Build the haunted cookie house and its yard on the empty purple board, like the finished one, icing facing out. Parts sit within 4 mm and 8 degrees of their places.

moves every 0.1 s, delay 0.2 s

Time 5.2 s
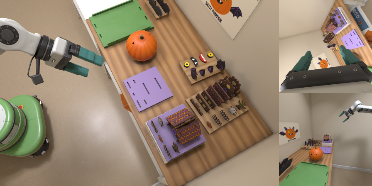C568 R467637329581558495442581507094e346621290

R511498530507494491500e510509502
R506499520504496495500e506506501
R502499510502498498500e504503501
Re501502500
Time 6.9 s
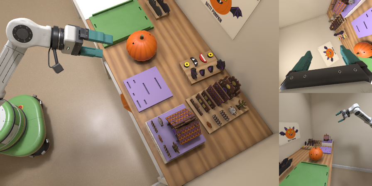C568 R474637345589544510455588512094e364656295

Re521535528
Re521532531
Re520529533
Re519526535
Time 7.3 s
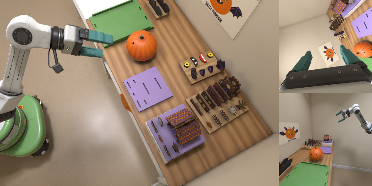C568 R474637345589544510455588512094e373673305

Re518522536
Re517519536
Re517516537
Re516513538
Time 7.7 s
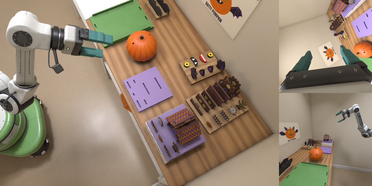C568 R474637345589544510455588512094e381683320

Re513509534
hold
hold
hold
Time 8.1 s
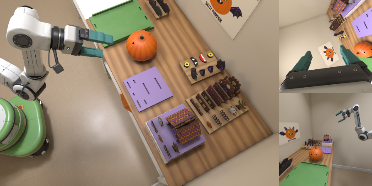C568 R474637345589544510455588512094e388689335

hold
hold
R500498500500500499500
R500496500501501499500e502500504
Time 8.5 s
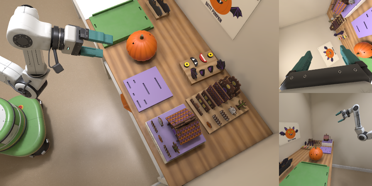C568 R474637345589544509455589512094e388689336

R500493500502502498500e503500506
R501488501502503496500e505499509
R501483500503504495500e506498512
R501480500505505494500e507497515
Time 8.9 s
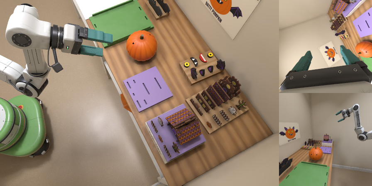C568 R474635345590542509457589514094e389689337

R500477500506506492500e508497518
R499475499507507491500e509497521
R498473498508508491500e509496523
R497473496509509491500e509495527
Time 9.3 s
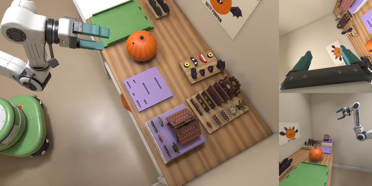C568 R474626345595532504468592524094e392688343

R496474495510509490500e509495530
R495476494512510490500e509494534
R493478493513512491500e508494536
R491482492514512491500e506494539
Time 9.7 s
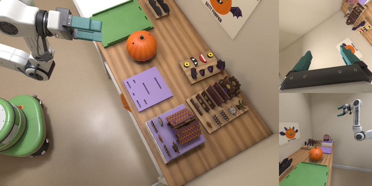C568 R473615343598519496484590540094e396686354

R490488490515513492500e504494542
R489494490516514493500e502494544
R488500490517514495500e500494546
R487508491517514497500e497494549
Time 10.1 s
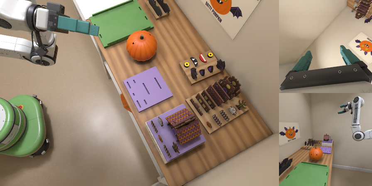C568 R470609340598510483501582557094e398683371

R486516492517515499500e494494550
R486524496516515501500e490495551
R485531499516515503500e487494551
R484537503515515505500e483494551
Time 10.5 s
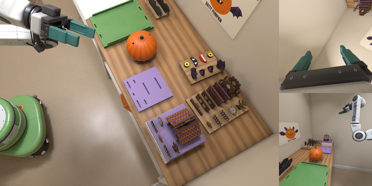C568 R464613336593512464520563575094e397680390

R482542507513515508500e480494549
R481545511511514510500e476494550
R479548516509513512500e472495549
R477549521507512515500e469495547
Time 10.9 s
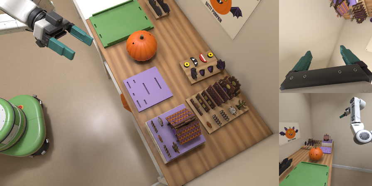C568 R457629338582529450532549581094e390678412

R475548524505511516500e467494544
R474545526502510517500e465494541
R472542529500508518500e462494539
R471539530497506518500e460496535
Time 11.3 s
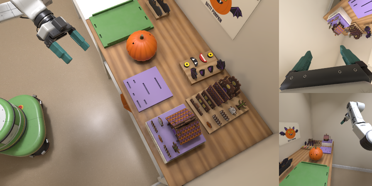C568 R447650347565549441535549580094e378676431

R471535531495505518500e459497531
R472530531493503518500e459497528
R473525530492501517500e459496525
R474522529491499516500e460497521
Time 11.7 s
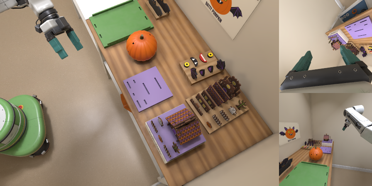C568 R435666359546559434527561574094e361675446

R476518528490498516500e461497518
R478515527489497515500e462497515
R481512526489496513500e463497513
R483510524489496511500e466498510
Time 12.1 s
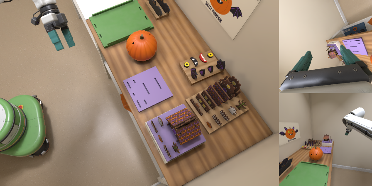C568 R425674370534559427512574566094e343674455

R486508522489495510500e469498508
R488507521490495509500e472498506
R489506519491495508500e475499504
R491505516493495507500e479499503
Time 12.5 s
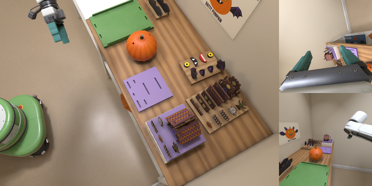C568 R418678380530552420495585553094e329673460

R493504514494495505500e482499502
R494502511495496504500e484499502
R496501509496497503500e489499501
R497501505497498502500e493498501
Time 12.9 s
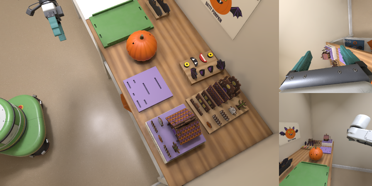C568 R414681388532545416481589541094e319672461

Re497500500
R499500500
hold
hold
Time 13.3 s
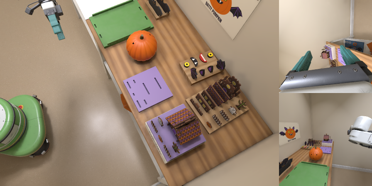C568 R413681390533543416478590537094e315672462

Re502507498
Re505520494
Re506529491
Re509532488
